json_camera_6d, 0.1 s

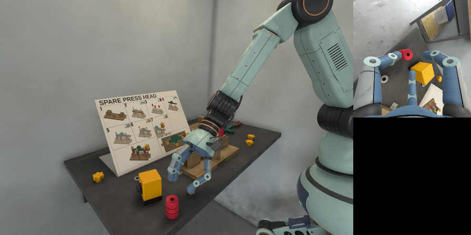R 9 168 466, -52 82 -26, -85 -45 29, 53, tips 0 -34 147, 30 18 146, -30 17 146. Base. Camera 391, 1 -96 -29
{"arm": {"position": [0.009, 0.168, 0.466], "rotation": [-0.117, -0.367, -0.923, -0.847, -0.448, 0.285], "gripper": 0.053, "thumb": [0.000, -0.034, 0.147], "index": [0.030, 0.018, 0.146], "middle": [-0.030, 0.017, 0.146]}, "base": [0.000, 0.000, 0.000]}

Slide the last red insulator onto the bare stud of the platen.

{"arm": {"position": [0.003, 0.178, 0.464], "rotation": [-0.117, -0.367, -0.923, -0.847, -0.448, 0.285], "gripper": 0.053, "thumb": [0.000, -0.035, 0.147], "index": [0.030, 0.018, 0.146], "middle": [-0.030, 0.017, 0.147]}, "base": [0.000, 0.000, 0.000]}
